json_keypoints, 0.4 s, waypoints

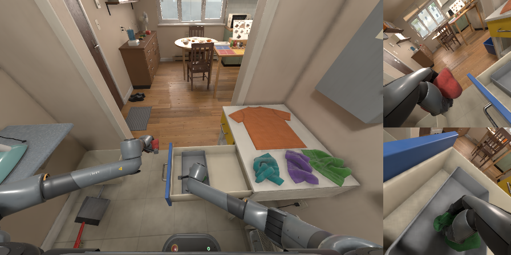R 448 -9 675, -29 0 -96, 95 5 -29, 5, tips 16 39 121, 25 60 123, 6 62 124, -14 58 121. L 544 226 881, 9 1 -100, -99 -5 -9, 9, tips 18 -40 121, 25 -65 124, 6 -65 123, -14 -63 121. Base. Head 0 46. Camera 131 0 1478, 70 0 -72, 0 -100 0
{"right": {"points": [483.6, -8.6, 789.9, 436.5, -9.5, 678.8, 460.4, -8.3, 671.5], "thumb": [15.8, 39.2, 121.3], "index": [24.7, 59.7, 123.1], "middle": [5.6, 61.7, 124.1], "ring": [-13.6, 58.2, 121.1]}, "left": {"points": [533.2, 225.4, 1000.1, 529.9, 225.6, 879.3, 558.6, 227.0, 881.9], "thumb": [18.1, -39.9, 121.2], "index": [25.2, -65.4, 123.9], "middle": [5.6, -65.2, 123.4], "ring": [-14.0, -62.7, 120.6]}, "base": [0.0, 0.0, 0.000], "head": [0.001, 0.799]}

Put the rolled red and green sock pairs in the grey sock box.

{"right": {"points": [482.9, -8.5, 778.6, 438.4, -9.3, 666.7, 457.5, -8.4, 660.9], "thumb": [18.3, 46.5, 118.9], "index": [23.8, 55.0, 121.6], "middle": [5.6, 59.3, 123.2], "ring": [-13.7, 58.9, 121.1]}, "left": {"points": [533.4, 225.6, 1000.8, 534.4, 225.9, 880.4, 554.5, 226.9, 882.2], "thumb": [18.1, -47.8, 118.3], "index": [24.4, -59.3, 122.5], "middle": [5.6, -63.0, 122.7], "ring": [-14.1, -63.3, 120.5]}}
